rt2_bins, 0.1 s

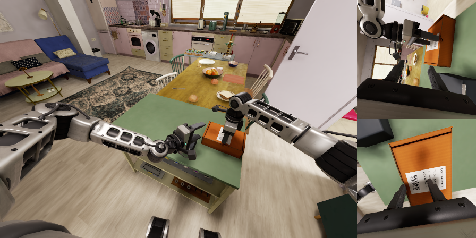R 532 -141 85, 0 0 -100, 96 -27 0, 55. L 473 -9 162, 74 -64 -21, -16 14 -98, 62. Base. Camera 122 16 550, 72 14 -68, 19 -98 0

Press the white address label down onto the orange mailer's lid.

0 127 123 138 128 128 128 98 128 128 128 128 128 128 82 128 128 128
